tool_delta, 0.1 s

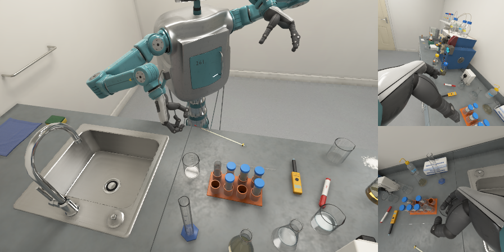R -45 533 552, 82 57 1, -36 55 -75, 12, tips 17 27 106, 18 65 107, 6 44 74. L 299 339 734, -27 62 -74, -96 -14 23, 96, tips 15 12 123, 21 -106 124, 4 -106 125. Camera 799, -5 71 71, 100 7 0

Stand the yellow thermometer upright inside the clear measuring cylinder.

R496488544505493506498t500502499i500497499m500500499 L500500500500500500500
